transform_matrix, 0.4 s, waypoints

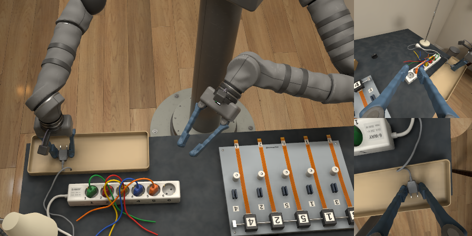R 717 -121 20, 5 4 -100, 60 -80 0, 34. L 573 232 200, 84 -13 -53, -15 -99 0, 26. Camera 1077 498 1248, -45 -28 -85, -55 83 3
right matrix: 0.795 0.605 0.048 0.717 0.603 -0.797 0.037 -0.121 0.061 -0.001 -0.998 0.020; gripper: 0.034
left matrix: 0.520 -0.151 0.841 0.573 -0.082 -0.988 -0.127 0.232 0.850 -0.002 -0.526 0.200; gripper: 0.026

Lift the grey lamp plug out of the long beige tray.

right matrix: 0.796 0.603 0.052 0.716 0.602 -0.797 0.040 -0.120 0.066 -0.001 -0.998 0.035; gripper: 0.025
left matrix: 0.520 -0.151 0.841 0.573 -0.082 -0.988 -0.127 0.232 0.850 -0.002 -0.527 0.200
